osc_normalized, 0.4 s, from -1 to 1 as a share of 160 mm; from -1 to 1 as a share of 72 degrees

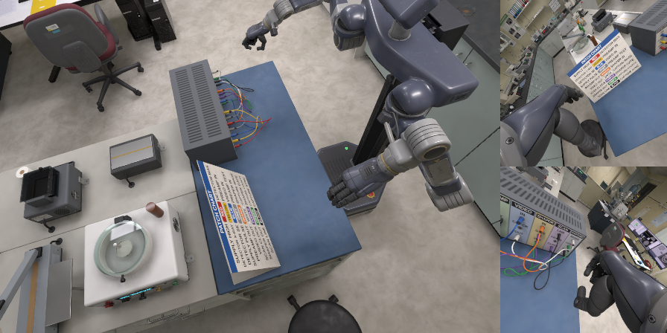R 441 -416 1081, 13 -4 -99, 92 -37 14, 12, tips 17 28 106, 18 66 107, 6 43 74, -10 40 66, -21 39 60. L 375 431 1262, 0 0 -100, -100 0 0, 96, tips 15 12 123, 21 -106 124, 4 -106 125, -13 -107 122, -28 -104 102. Base. Camera 635 668 1994, -1 -47 -88, -96 26 -12

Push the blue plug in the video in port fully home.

[-0.035, -0.036, 0.011, -0.006, 0.002, 0.015, 0.75, 0.000, 0.000, 0.000, 0.000, 0.000, 0.000, 0.000, 0.000, 0.000, 0.000, 0.000, 0.000, 0.000, 0.000, 0.000, 0.006, 0.002, -0.003, 0.000, 0.000, 0.000, -1.00, 0.000, 0.000, 0.000, 0.000, 0.000, 0.000, 0.000, 0.000, 0.000, 0.000, 0.000, 0.000, 0.000, 0.000, 0.000, 0.000, 0.000, 0.000]
